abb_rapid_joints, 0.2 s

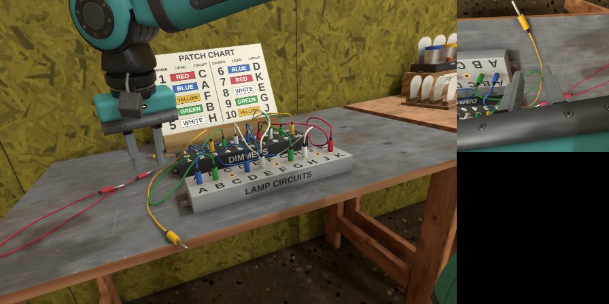R joints -41 -17 114 -9 74 46, 424 278 156, 21 0 -98, 5 100 1, 28. Camera 4 355 312, 81 -46 -36, -53 -84 -11
MoveAbsJ [-41.5,-16.8,114.3,-8.6,73.6,46.0], vmax, fine, tool0;
g_MoveTo 27.7;

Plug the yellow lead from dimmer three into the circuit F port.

MoveAbsJ [-39.9,-19.4,116.9,-4.6,67.9,18.3], vmax, fine, tool0;
